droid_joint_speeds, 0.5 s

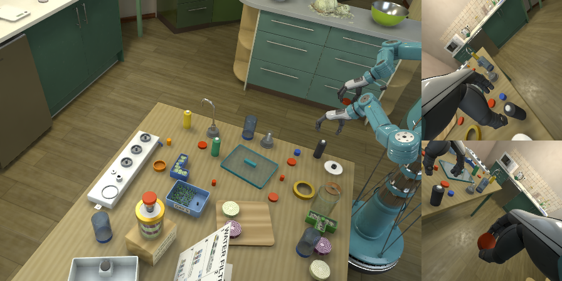R joints 62 38 -78 126 31 -88 73, 413 -98 195, 0 0 -100, 99 17 0, 35, tips 15 18 125, 21 69 125, 4 68 125. L joints 71 41 -88 114 34 -79 81, 473 145 171, 0 0 -100, -100 -4 0, 67, tips 15 -6 124, 21 -88 126, 4 -88 125. Torso joints 437. Base. Camera 678 1426 1146, 18 -70 -69, -94 -34 9

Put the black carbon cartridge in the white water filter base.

[0.00, 0.00, 0.00, 0.00, 0.00, 0.00, 0.00, 0.79, 0.000, 0.000, 0.000, 0.000, 0.000, 0.000, 0.000, 0.000, 0.000, -0.12, -0.01, -0.04, -0.07, -0.15, 0.11, 0.03, 0.29, 0.000, 0.000, 0.000, 0.000, 0.000, 0.000, 0.000, 0.000, 0.000, 0.000, 0.000, 0.000, 0.000]
